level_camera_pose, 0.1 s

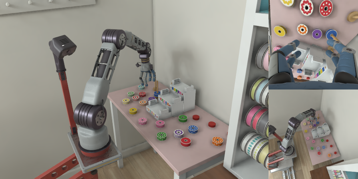R 60 687 1530, 9 99 -6, 61 0 79, 76, tips 18 -46 146, 18 46 146, -18 47 147, -18 -46 147. Base. Camera 856, -3 44 90, 100 6 0
R515672633509599494561500579076t500500500i500500500m500500500r500500500 B500500500

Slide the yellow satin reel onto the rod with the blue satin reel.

R506675622507600496549500587076t500501500r500499500
